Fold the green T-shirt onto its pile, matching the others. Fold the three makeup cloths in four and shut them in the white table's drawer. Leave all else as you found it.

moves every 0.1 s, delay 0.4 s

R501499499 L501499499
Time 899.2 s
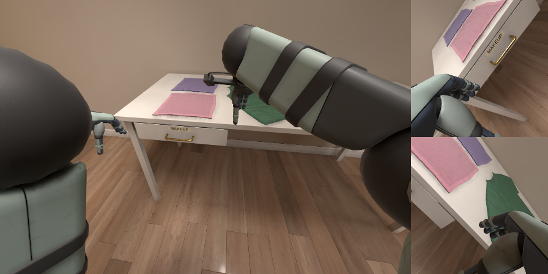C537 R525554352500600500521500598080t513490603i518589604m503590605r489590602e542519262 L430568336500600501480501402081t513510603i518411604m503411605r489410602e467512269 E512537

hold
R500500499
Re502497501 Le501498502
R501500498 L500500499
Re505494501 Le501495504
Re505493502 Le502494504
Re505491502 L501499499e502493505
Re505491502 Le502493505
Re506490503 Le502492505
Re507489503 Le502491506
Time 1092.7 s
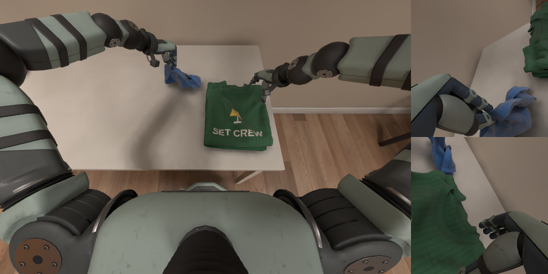C566 R553614350500600500467500594080t513491603i518588605m503588605r489588602e599527280 L467601376511599511433516428000t512472605i518459605m502459606r490462602e411537294 E500566

L495478479501501499500
L496485485501501499500
L498492492
hold
hold
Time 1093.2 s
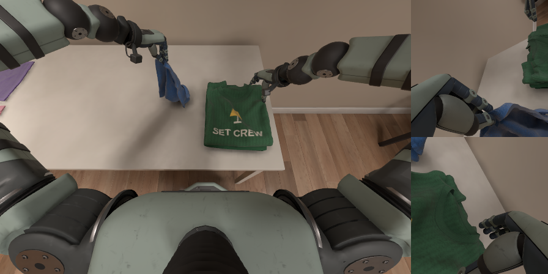C566 R553614350500600500467500594080t513491603i518588605m503588605r489588602e599527280 L464586363514598515431521430000t512472605i518459605m502459606r490462602e401531282 E500566

hold
hold
hold
R500498499 L500498498
R500495499e499496502 L500495499e501496502
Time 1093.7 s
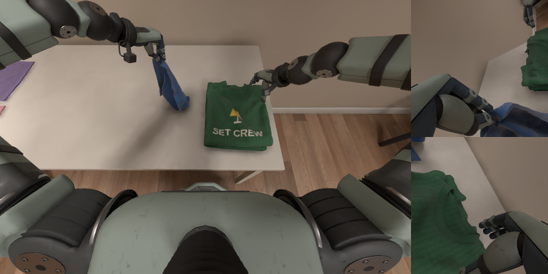C566 R553614350500600500467500594080t513491603i518588605m503588605r489588602e599527280 L463585362515598515431521430000t512472605i518459605m502459606r490462602e399530280 E500566

R500488499e499489502 L500488499e501489502
R500481499e499483502 L500481499e501483502
R500476498e499479501 L500476498e502479501
R500473498e499477500 L500473498e502477501
R500475499e498478501 L500474498e502478501
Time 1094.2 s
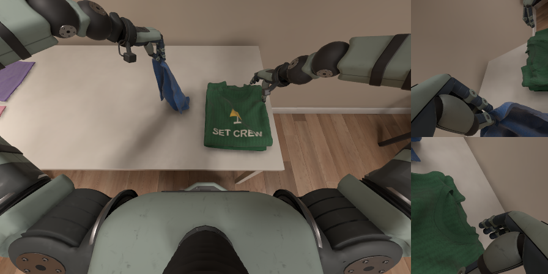C566 R553613350500600500467500594080t513491603i518588605m503588605r489588602e599527280 L463585362515598515431521430000t512472605i518459605m502459606r490462602e400530280 E500566

R500478499e498480502 L500478499e502480502
R500480499e499481502 L500480500e502480502
R500480499e499481502 L500480499e501480502
R500481499e499481502 L500480498e501481502
R500479499e499480502 L500479498e501481502
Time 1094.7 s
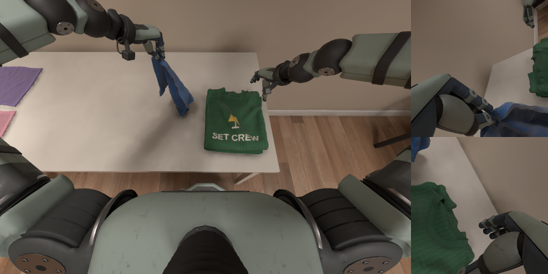C566 R553612350500600500467500594080t513491603i518588605m503588605r489588602e599527280 L463583362515598515431521430000t512472605i518459605m502459606r490462602e400530280 E500566

R500478499e499480502 L500478499e501480502
R500478499e499480502 L500479499e502480502
R500481499e499481502 L500481499e501481502
R500485498e499483504 L500485498e501483503
R500492499e499489504 L500491498e500489503
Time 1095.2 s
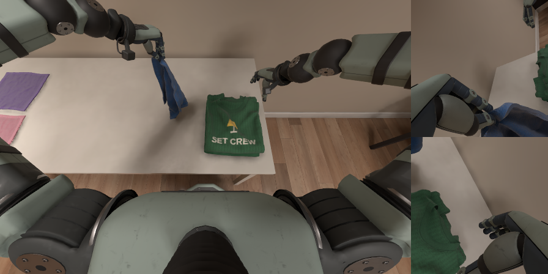C566 R553612350500600500467500594080t513491603i518588605m503588605r489588602e599527279 L463583362515598515431521430000t512472605i518459605m502459606r490462602e400530280 E500566

R500498499 L500497499
hold
R500498499
hold
hold
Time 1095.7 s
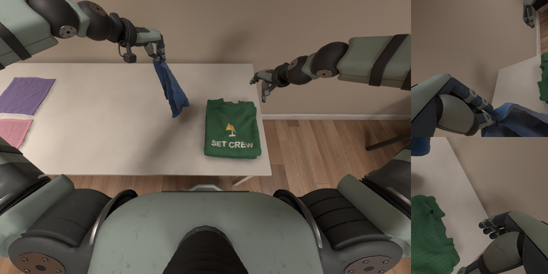C566 R553614350500600500467500594080t513491603i518588605m503588605r489588602e599528280 L463585362515598515431521430000t512472605i518459605m502459606r490462602e399531280 E500566

hold
hold
hold
hold
hold
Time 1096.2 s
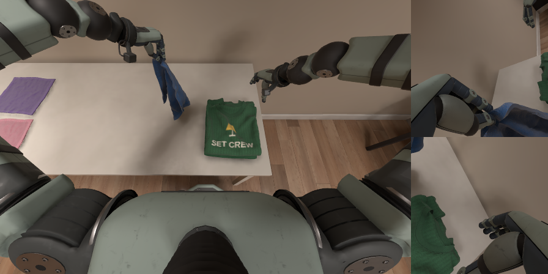C566 R553613350500600500467500594080t513491603i518588605m503588605r489588602e599527280 L463585362515598515431521430000t512472605i518459605m502459606r490462602e399531280 E500566

hold
hold
hold
hold
hold
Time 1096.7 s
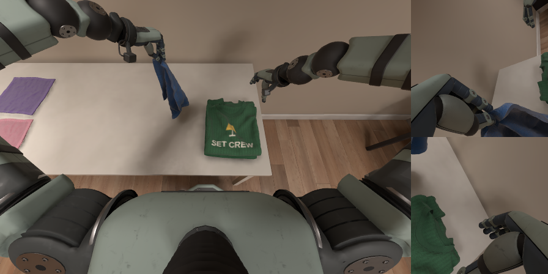C566 R553613350500600500467500594080t513491603i518588605m503588605r489588602e599527280 L463585362515598515431521430000t512472605i518459605m502459606r490462602e399531280 E500566

hold
hold
hold
hold
hold
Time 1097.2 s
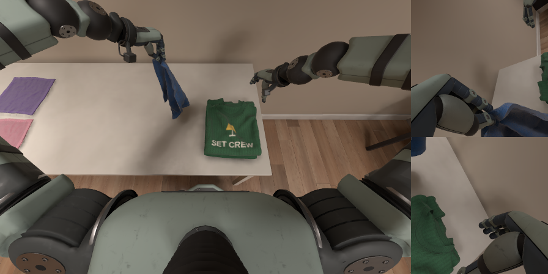C566 R553613350500600500467500594080t513491603i518588605m503588605r489588602e599527280 L463585362515598515431521430000t512472605i518459605m502459606r490462602e399530280 E500566

hold
hold
hold
hold
hold
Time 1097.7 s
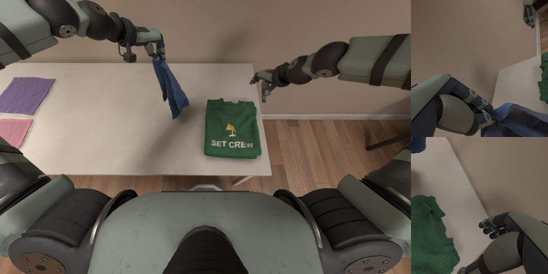C566 R553613350500600500467500594080t513491603i518588605m503588605r489588602e599527280 L463585362515598515431521430000t512472605i518459605m502459606r490462602e399530280 E500566

hold
hold
hold
hold
hold
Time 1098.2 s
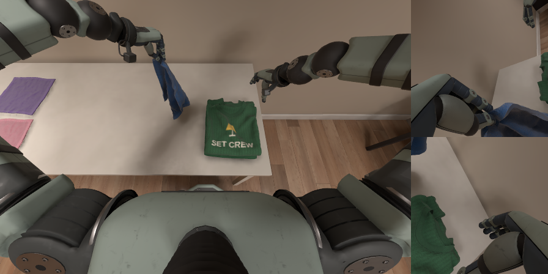C566 R553613350500600500467500594080t513491603i518588605m503588605r489588602e599527280 L463585362515598515431521430000t512472605i518459605m502459606r490462602e399530280 E500566

hold
B500502500
B499507500
B498514500
B497521500
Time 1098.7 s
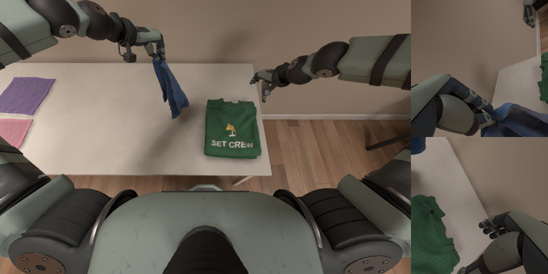C566 R553613350500600500467500594080t513491603i518588605m503588605r489588602e599527280 L463585362515598515431521430000t512472605i518459605m502459606r490462602e399530280 E500566

B496528500
B494535500
B493541499
B493546499
B493551500
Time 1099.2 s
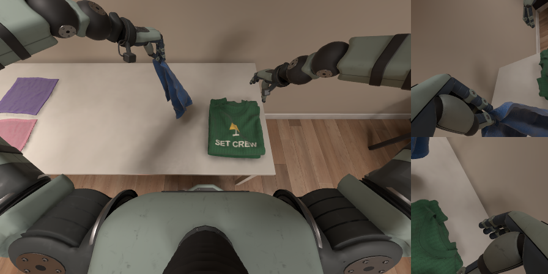C566 R552614350500600500467500594080t513491603i518588605m503588605r489588602e597527280 L463585362515598515431521430000t512472605i518459605m502459606r490462602e398531280 E500566

B492554500
B491558500
B490562499
B490565499
B490565500
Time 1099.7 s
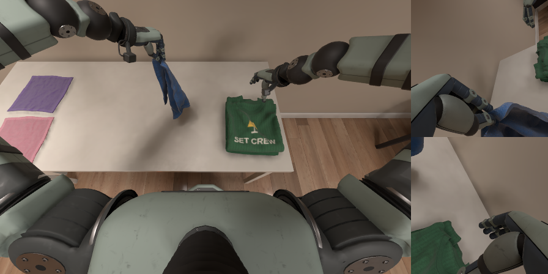C566 R552613350500600500467500594080t513491603i518588605m503588605r489588602e598527280 L463585362515598515431521430000t512472605i518459605m502459606r490462602e399530280 E500566

B490566500
B490566499
B490565499
B490564500
B491561500
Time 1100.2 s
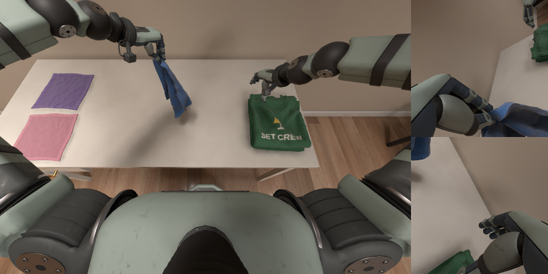C566 R553613350500600500467500594080t513491603i518588605m503588605r489588602e599527280 L463585362515598515431521430000t512472605i518459605m502459606r490462602e400530280 E500566

B492558499
B492554499
B492550500
B493545500
B494541500
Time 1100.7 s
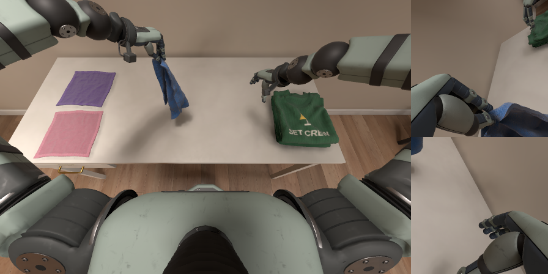C566 R553613350500600500467500594080t513491603i518588605m503588605r489588602e600527280 L463585362515598515431521430000t512472605i518459605m502459606r490462602e400531280 E500566

B495535500
B496528500
B497521499
B497515499
B498508500
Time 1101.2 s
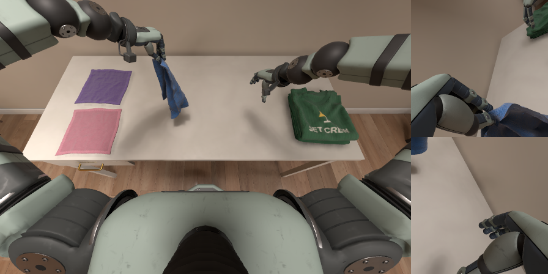C566 R553613350500600500467500594080t513491603i518588605m503588605r489588602e600527280 L463585362515598515431521430000t512472605i518459605m502459606r490462602e400530280 E500566

hold
hold
hold
hold
hold
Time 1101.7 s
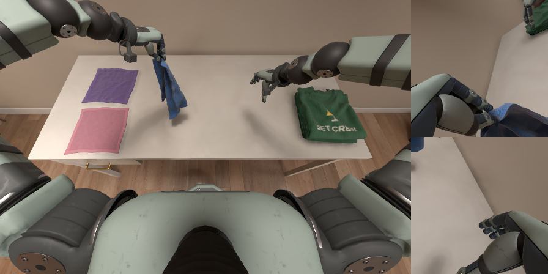C566 R553613350500600500467500594080t513491603i518588605m503588605r489588602e600527280 L464585362515598515431521431000t512472605i518459605m502459606r490462602e400530281 E500566

R499499498
hold
hold
hold
hold
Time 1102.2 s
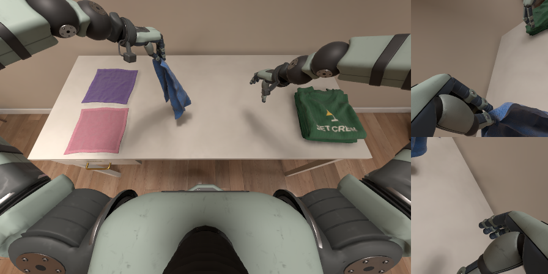C566 R553613350500600500467500594080t513491603i518588605m503588605r489588602e599527280 L463585362515598515431521430000t512472605i518459605m502459606r490462602e400530280 E500566

hold
hold
hold
hold
hold
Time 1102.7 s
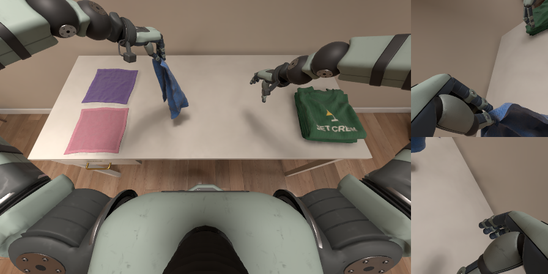C566 R553613350500600500467500594080t513491603i518588605m503588605r489588602e599527280 L463585362515598515431521430000t512472605i518459605m502459606r490462602e399530280 E500566

hold
hold
hold
hold
hold
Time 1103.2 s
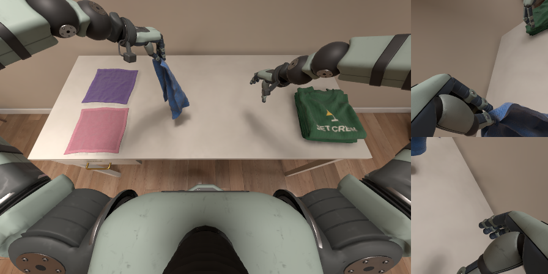C566 R553613350500600500467500594080t513491603i518588605m503588605r489588602e599527280 L463585362515598515431521430000t512472605i518459605m502459606r490462602e399530280 E500566

hold
hold
hold
hold
hold
